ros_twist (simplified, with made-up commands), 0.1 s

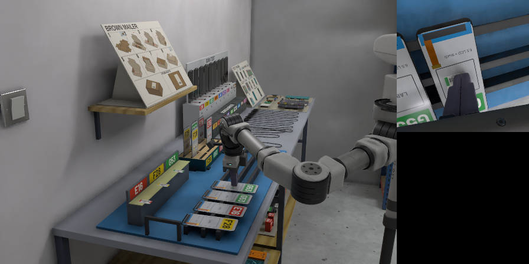R 688 -185 56, -8 -19 -98, -37 -91 21, 0. Camera 894 1137 632, -6 -96 -28, -100 6 -1

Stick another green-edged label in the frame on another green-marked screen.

twist: {linear: {x: -0.003, y: -0.004, z: -0.003}, angular: {x: 0.00, y: 0.00, z: 0.00}}
gripper: {position: 0.016}
